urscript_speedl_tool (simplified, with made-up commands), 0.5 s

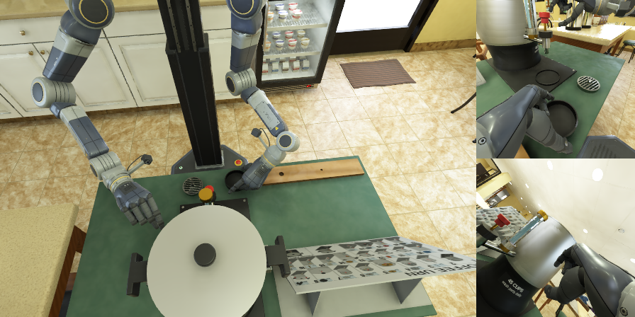R -218 621 240, 47 61 -64, 53 -77 -35, 27, tips 15 18 124, 15 76 125, 6 43 74, -10 40 66, -22 39 60. L -16 788 475, -55 80 24, 40 0 91, 67, tips 15 9 124, 15 -101 125, 6 -43 74, -10 -40 66, -21 -39 59. Base. Camera 807, -1 81 59, 100 2 0

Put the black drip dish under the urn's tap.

right: speedl(in_tool([0.000, 0.000, 0.000, 0.00, 0.00, 0.00]), a=5)
right: rq_move(185)
right: set_thumb([0.000, 0.000, 0.000])
right: set_index([0.000, 0.000, 0.000])
right: set_middle([0.000, 0.000, 0.000])
right: set_ring([0.000, 0.000, 0.000])
right: set_little([0.000, 0.000, 0.000])
left: speedl(in_tool([-0.001, 0.000, 0.001, 0.00, 0.00, 0.00]), a=5)
left: rq_move(113)
left: set_thumb([0.000, -0.020, 0.001])
left: set_index([-0.002, 0.010, 0.000])
left: set_middle([0.000, 0.000, 0.000])
left: set_ring([0.000, 0.000, 0.000])
left: set_little([0.000, 0.000, 0.000])
set_base([0.000, 0.000, 0.000])
